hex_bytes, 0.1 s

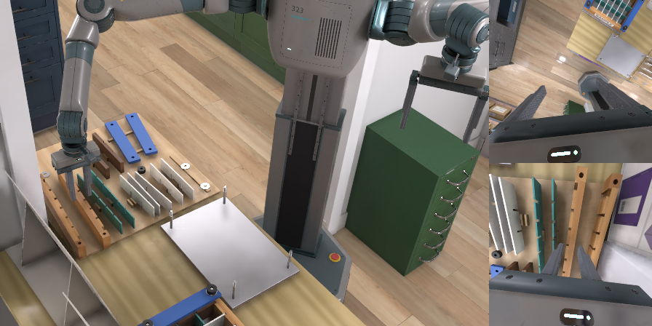R -391 1378 1442, 0 100 0, -83 0 -55, 37. L 486 866 1171, 0 100 0, -96 0 28, 128. Base. Camera 2320, 5 65 76, 100 -7 0

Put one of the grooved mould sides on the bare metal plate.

80A7FE877800800800B66800800800800800800000800800800
